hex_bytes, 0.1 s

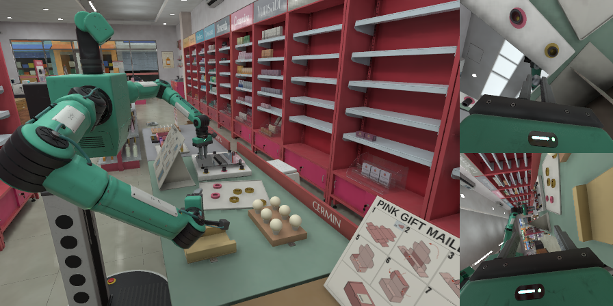R -107 435 820, 4 16 99, 3 99 -16, 74. L -162 508 1526, 1 100 1, -73 2 -68, 19. Base. Camera 618, -1 30 95, 100 2 0

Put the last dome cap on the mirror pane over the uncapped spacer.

8008008008008008005347D27FE85D800800800FFF800800800
